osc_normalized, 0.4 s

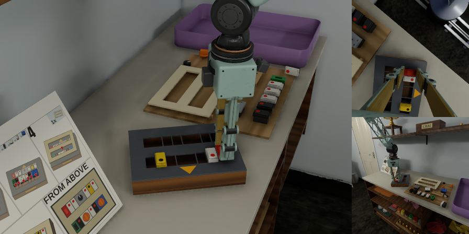R 877 83 81, 1 1 -100, -52 85 0, 45. Base. Camera 614 936 758, 35 -75 -56, -91 -41 -1

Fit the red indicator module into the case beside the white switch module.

[-0.002, -0.005, -0.032, 0.000, 0.000, 0.000, 0.59, 0.000, 0.000, 0.000]
